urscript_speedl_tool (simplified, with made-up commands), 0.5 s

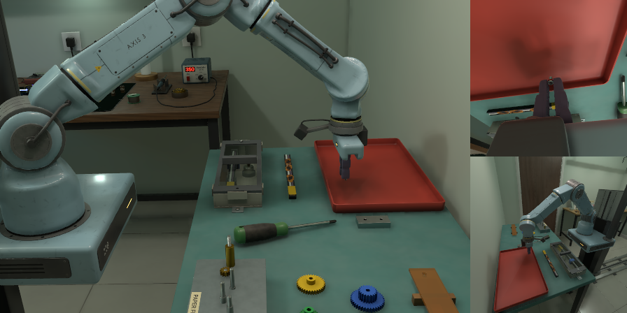R 213 447 1008, 0 100 -1, 0 -1 -100, 8. Base. Camera 498, -2 37 93, 100 5 0

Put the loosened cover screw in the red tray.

speedl(in_tool([0.000, 0.000, 0.045, 0.00, 0.00, 0.00]), a=5)
rq_move(175)
set_base([0.000, 0.000, 0.000])
